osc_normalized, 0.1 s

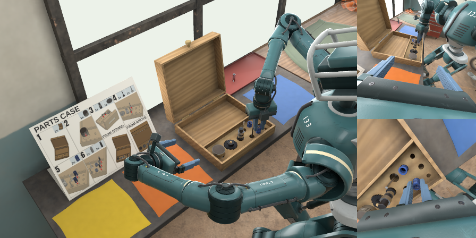R 299 -94 853, -1 -1 -100, -80 -61 1, 19. L 469 245 981, -38 -85 -37, -91 41 0, 110. Base. Camera 99 956 1907, 34 -63 -69, -90 -43 -5

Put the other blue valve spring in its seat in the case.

[0.000, 0.000, -0.009, 0.000, 0.000, 0.000, 0.82, 0.000, 0.000, 0.000, 0.000, 0.000, 0.000, -1.00, 0.000, 0.000, 0.000]
